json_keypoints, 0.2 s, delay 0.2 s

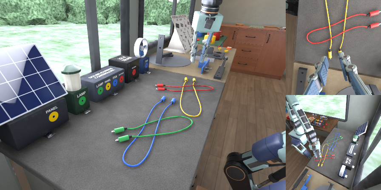R 418 -185 136, 10 -17 -98, 86 52 -1, 28. Base. Camera 261 608 338, 42 -79 -46, -87 -48 3
{"arm": {"points": [406.1, -165.0, 253.9, 397.2, -197.9, 136.3, 438.3, -172.9, 136.1]}, "base": [0.0, 0.0, 0.000]}

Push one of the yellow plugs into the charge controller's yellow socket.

{"arm": {"points": [409.7, -200.5, 210.9, 397.0, -236.7, 94.7, 441.8, -219.3, 94.3]}, "base": [0.0, -0.1, 0.000]}
